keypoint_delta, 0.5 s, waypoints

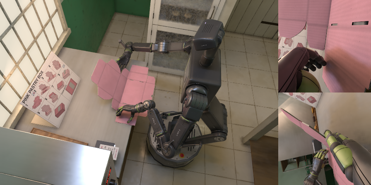R -52 1161 1055, 26 -45 -85, -66 57 -50, 30, tips 56 104 74, 27 144 97, 4 153 102, -18 145 97, -40 124 85. L -45 1268 655, -42 79 -44, 77 6 -64, 65, tips 12 -7 124, 19 -87 126, 4 -88 125, -13 -89 122, -27 -88 110. Base. Camera 2075, 4 83 56, 100 -4 0

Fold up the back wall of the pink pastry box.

R501472478567556517569536511i500499501m500500500r500500500l500500500 L499506498507499497500501502t503500500i502500500m500501499r500500500l499497499 B499500500
